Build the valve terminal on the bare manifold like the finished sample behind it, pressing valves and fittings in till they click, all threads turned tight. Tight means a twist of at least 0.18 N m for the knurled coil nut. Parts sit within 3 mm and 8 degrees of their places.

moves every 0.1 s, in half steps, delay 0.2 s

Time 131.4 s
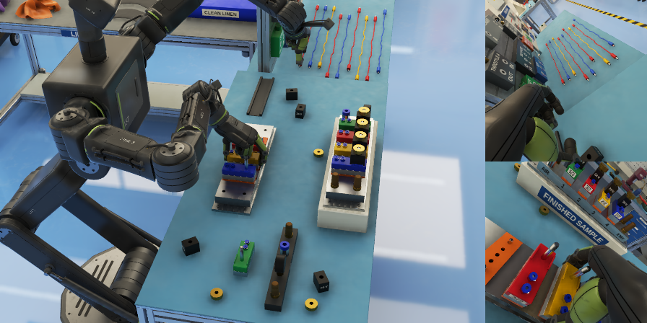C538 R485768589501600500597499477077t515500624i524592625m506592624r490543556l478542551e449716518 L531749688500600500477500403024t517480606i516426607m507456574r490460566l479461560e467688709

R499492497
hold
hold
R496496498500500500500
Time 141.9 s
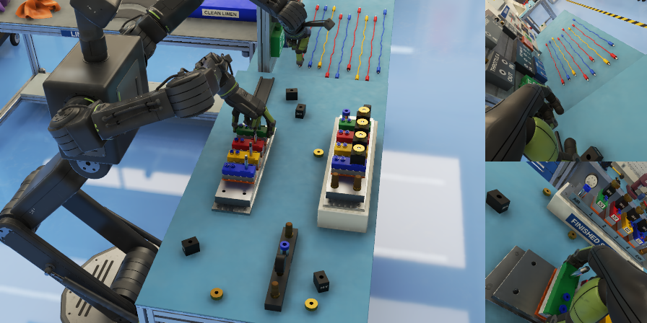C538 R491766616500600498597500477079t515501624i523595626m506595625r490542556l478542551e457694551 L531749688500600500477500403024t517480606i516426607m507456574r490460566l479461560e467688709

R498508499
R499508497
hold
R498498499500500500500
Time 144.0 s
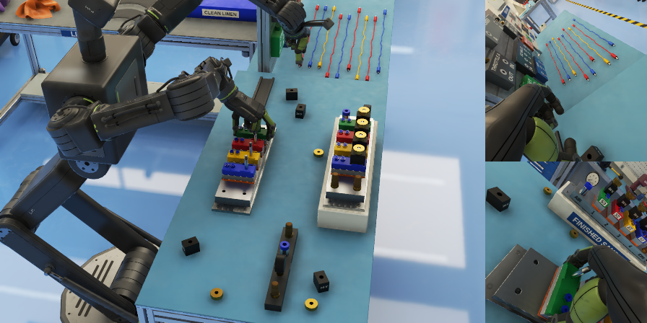C538 R492768616501600498597498476077t514501624i523593626m506594625r490543556l478542551e457695551 L530749688500600500477500403024t517480606i516426607m507456574r490460566l479461560e467688709

R499492497
R499490497
hold
hold
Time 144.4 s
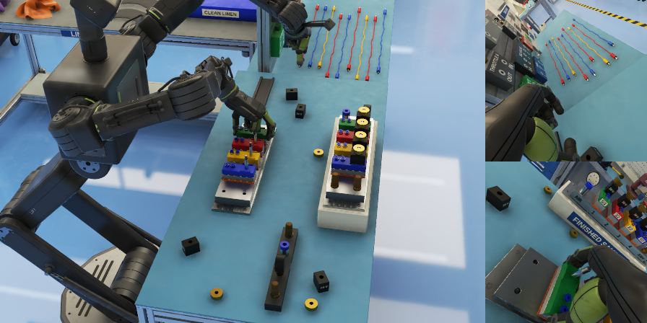C538 R492768616500600497597499477077t515501624i524593626m507593625r490543556l478542551e457695551 L531749688500600500477500403024t517480606i516426607m507456574r490460566l479461560e467688709

R496496498500500500500
hold
hold
hold
Rt503549491i498477500m499475497
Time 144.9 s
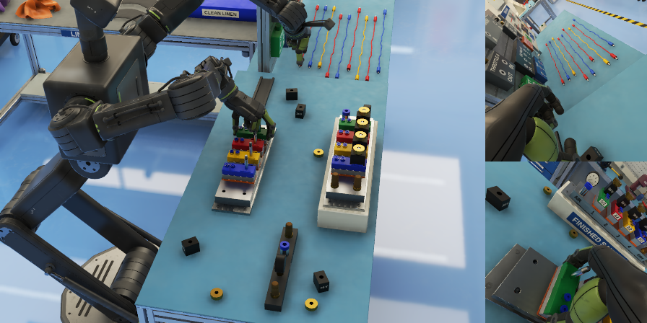C538 R491768616501600497597499476077t515501624i524594626m507594625r490543556l478542551e457695551 L531749688500600500477500403024t517480606i516426607m507456574r490460566l479461560e467688709

Rt501522500i499490501m500489500
Rt500499500i500501500m500501500
Rt500497500i500503500m500502500
R496498498t500496500i500504500m500504500
Rt500490499i500507500m500509500r500499502l501499503
Rt500492499i500507499r500498506
Rt500496500i500502500m499503500r500499505l501498506
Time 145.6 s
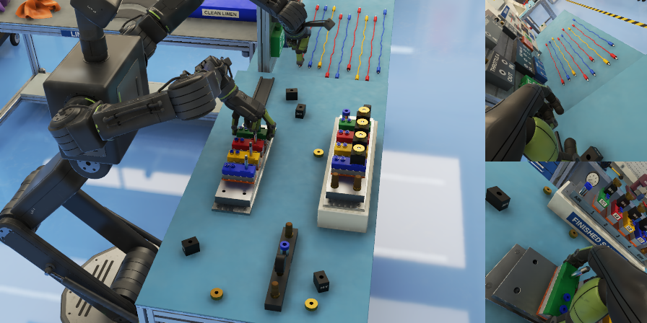C538 R491767616501600497597499476086t515497624i524598626m507597625r490543556l478542551e457695551 L531749688500600500477500403024t517480606i516426607m507456574r490460566l479461560e467688709

Rt500501501i500498500m499498500r500499503l500499504
R498496499r500500502l500500503
R501492498i500499500r500500502l500500502
R501492498502500501500t501501500r500500502
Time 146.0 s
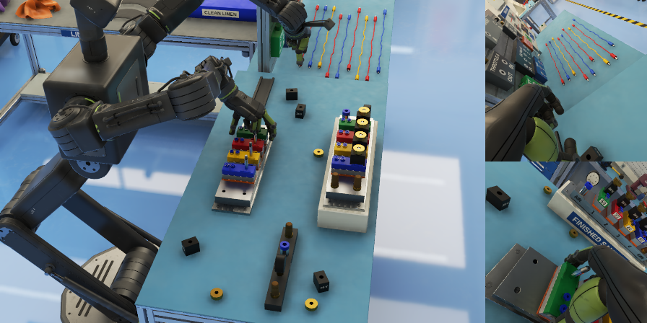C538 R491768616500600497597499477095t514491624i524601626m506602625r490541561l478540556e457695551 L531749688500600500477500403024t517480606i516426607m507456574r490460566l479461560e467688709

Rr500500502l501500502
R496500498500500500500r500500502
R496498498r500500502l501500501
R496478498l500499501
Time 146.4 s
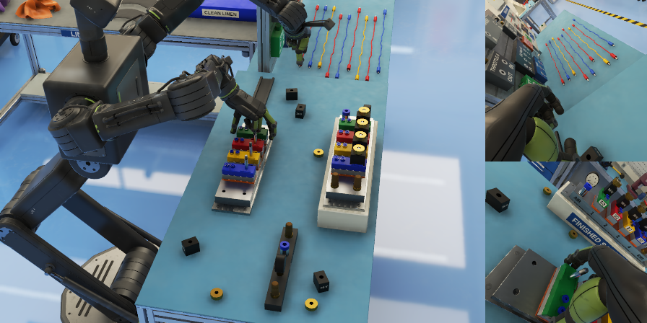C538 R492767616500600498597500476093t515493624i524601625m506601625r490541564l478540558e457695550 L531749688500600500477500403024t517480606i516426607m507456574r490460566l479461560e467688709

R498450499t500505500i500497500m500496500r500499501l500499501
R499426497t500513500i500488500m500488500
R497412496t500513500m500488500e478458491
R499428484t500512500i500489500m500488500
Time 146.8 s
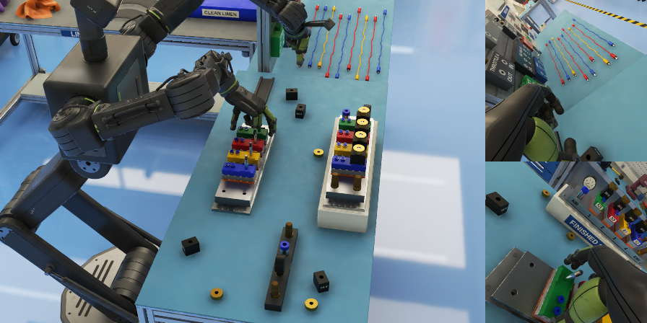C538 R492760616500600498597500477089t515495624i524599626m506599625r490541566l479539560e455691549 L531749688500600500477500403024t517480606i516426607m507456574r490460566l479461560e467688709

R504454464t500513500i500489500m500488500
R512472430t500513500i500489500m500488500
R519478398t500512500i500489500m500488500
R521486381t500501500i500499500m500499500e458508399
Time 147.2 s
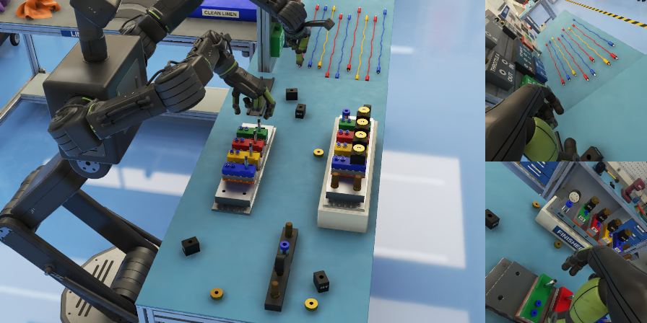C538 R493747611500600498597500477057t515511624i524583626m506583625r490540566l479539560e450686541 L531749688500600500477500403024t517480606i516426607m507456574r490460566l479461560e467688709

R521492376503498499500t501519496i499490498m500490497r500500499l500501498e452514403
R521496376t500502500i500495500m500496500r500500501l501500500
R523502377t499503500
R522508379t500511497i499493499m500494499r500500499l501500500
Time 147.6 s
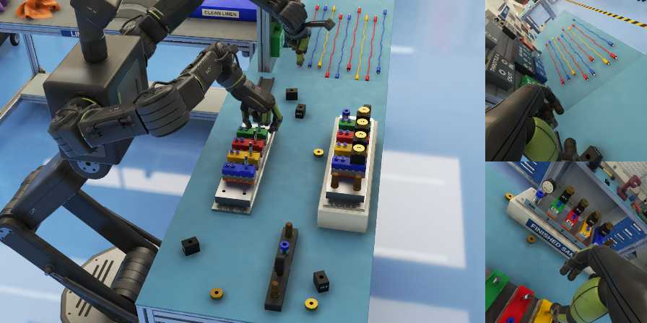C538 R498744585500600499597500477034t516525623i523574625m506573624r490540565l478539559e440689518 L531749688500600500477500403024t517480606i516426607m507456574r490460566l479461560e467688709

R523510377t500498501i500499500m500500501r500501500l500501500e446532433
R523512377t500497501i500501500r500501500l499500500e446530442
R522516379501500498500r500500501e448534447
R521524381e453538455
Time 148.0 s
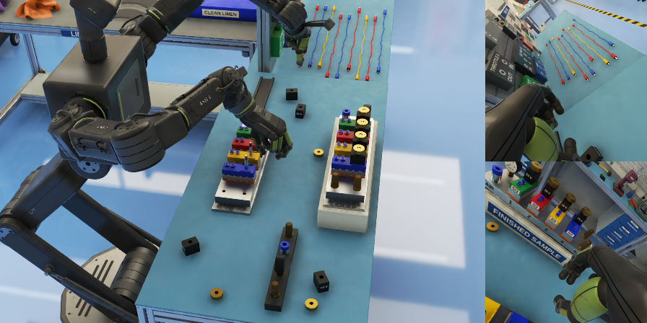C538 R503746558499600499597500477025t515529623i523568625m506569625r490540566l479539559e428697503 L531749688500600500477500403024t517480606i516426607m507456574r490460566l479461560e467688709

R520530383l501500500e461536465
R519538398500500500500l501500500
R516542419
R507538450
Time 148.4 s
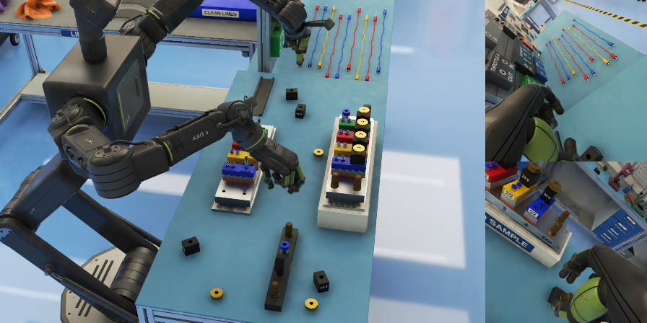C538 R508753532499600500597501478034t515523625i524571625m506571626r490540566l478539560e419705495 L531749688500600500477500403024t517480606i516426607m507456574r490460566l479461560e467688709

R502528479
R500512496
hold
R497498501
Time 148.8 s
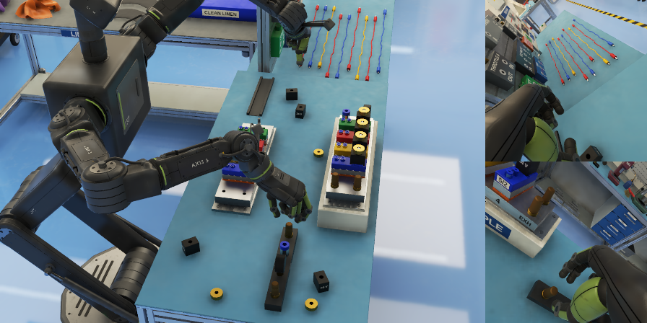C538 R510761523499600500598501478034t515523625i524571625m506571626r490540566l479539560e417709493 L531749687500600500477500403024t517480606i516426607m507456574r490460566l479461560e467688709

hold
R497500501
R498516504
R500536504501500498500t500504500i500497500m500496500
R501548503t500506500i500495500m500494500
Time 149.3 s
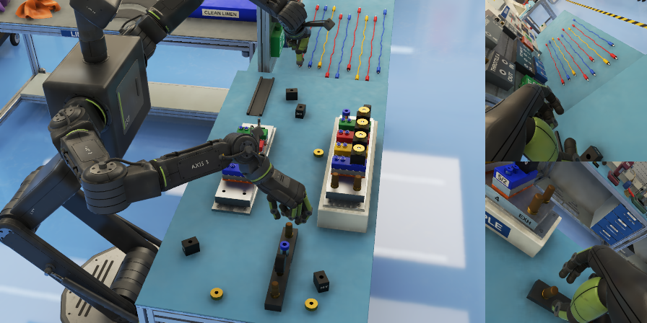C538 R510761523500600500597500478034t515523625i524571625m506571626r490540566l479539560e418709493 L531749688500600500477500403024t517480606i516426607m507456574r490460566l479461560e467688709

R499550502e506512501
R497532501t500505500i500495500m500494500e504508500
R497510501t500505500i500495500m500494500e502502501
Ri500495500m500494500e502502501
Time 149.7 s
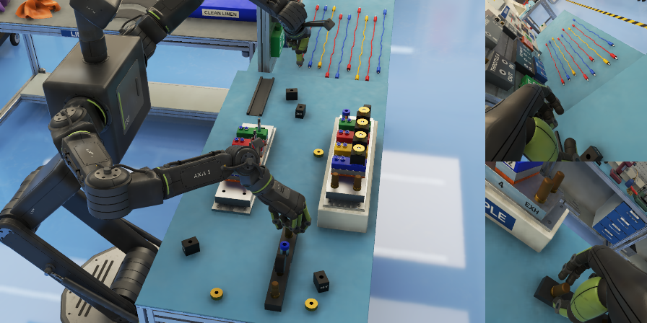C538 R510772523500600500598500478023t515528625i524567625m506566626r490540566l479539560e419713493 L531749688500600500477500403024t517480606i516426607m507456574r490460566l479461560e467687709

Rt500505500i500495500m500494500
R500496500t500505500i500495500m500494499
Rt500501500i500495500m500499499
Ri500495500
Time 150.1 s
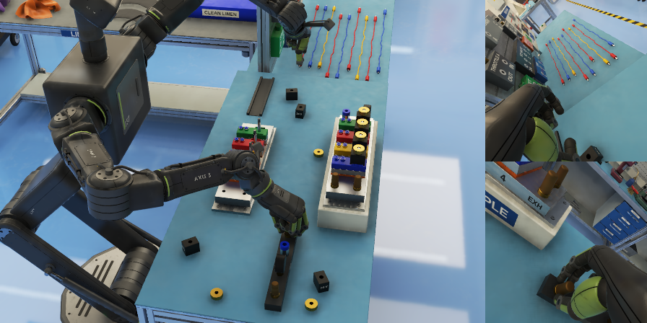C538 R510772523500600500597500478013t515532625i524561625m506560626r490540566l479539560e419713493 L531749688500600500477500403024t517480606i516426607m507456574r490460566l479461560e467688709

Rt500508498i500498499m500495498r500500499
Rt501514496i499496498m500492497r500500497l500500498
Rt501517495i499495498m500491497l501500497
R497496501r500500497
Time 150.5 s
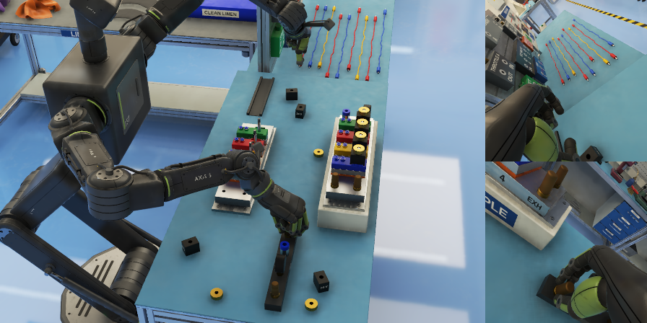C538 R510772523500600500597500478011t515533625i524559626m506559626r490540566l479539560e419713493 L531749688500600500477500403024t517480606i516426607m507456574r490460566l479461560e467688709

R497482501t501515495i499494498r500500497l501501497
R497466501r500500497
R497464501r500500497l500500498
R496472503t501513496r500500497l500500498
